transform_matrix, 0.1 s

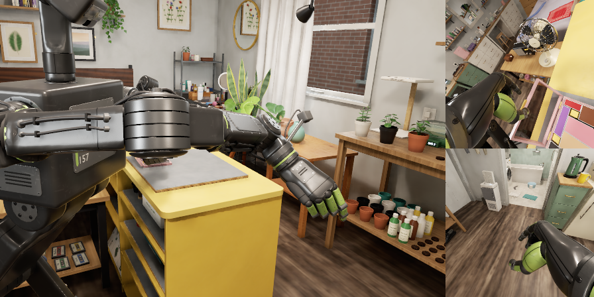R 631 50 188, 41 38 -83, 67 -74 -1, 32, tips 16 14 124, 15 79 125, 6 44 74, -10 40 66, -22 39 59. L -183 634 165, -4 -1 -100, 100 5 -4, 22, tips 15 -21 124, 15 -72 125, 7 -43 74, -10 -40 66, -21 -39 60. Base. Camera 560 -669 511, -22 93 -28, 97 25 4
right matrix: 0.617 0.670 0.412 0.631 0.551 -0.742 0.382 0.050 0.562 -0.009 -0.827 0.188; gripper: 0.032; thumb: 0.016 0.014 0.124; index: 0.015 0.079 0.125; middle: 0.006 0.044 0.074; ring: -0.010 0.040 0.066; little: -0.022 0.039 0.059
left matrix: -0.051 0.998 -0.036 -0.183 0.999 0.051 -0.009 0.634 -0.007 -0.036 -0.999 0.165; gripper: 0.022; thumb: 0.015 -0.021 0.124; index: 0.015 -0.072 0.125; middle: 0.007 -0.043 0.074; ring: -0.010 -0.040 0.066; little: -0.021 -0.039 0.060
base: 0.000 0.000 0.000

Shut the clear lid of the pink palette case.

right matrix: 0.618 0.671 0.411 0.631 0.551 -0.742 0.382 0.050 0.561 -0.009 -0.828 0.188; middle: 0.006 0.044 0.075; ring: -0.010 0.040 0.065; little: -0.021 0.039 0.059
left matrix: -0.074 0.996 -0.039 -0.184 0.997 0.074 -0.014 0.632 -0.011 -0.040 -0.999 0.162; index: 0.015 -0.073 0.125; middle: 0.007 -0.044 0.074; little: -0.021 -0.039 0.059
base: 0.000 0.000 -0.001
